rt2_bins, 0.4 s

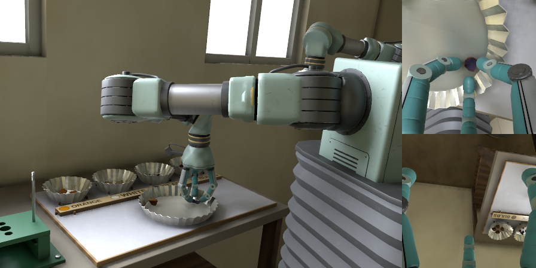R 448 -64 258, 0 0 -100, 0 100 0, 142, tips 0 -82 147, 71 41 147, -71 41 147. L 395 293 38, 1 -4 -100, 98 -19 2, 25, tips 0 21 147, 18 -10 147, -18 -10 147. Base. Camera -560 646 468, 91 -33 -24, -32 -94 9

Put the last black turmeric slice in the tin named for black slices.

0 128 128 128 128 128 128 0 128 128 128 128 128 128 128 128 128 128 128 125 128 128 128 209 128 128 128 128 128 128 128 128 128 128 128 128
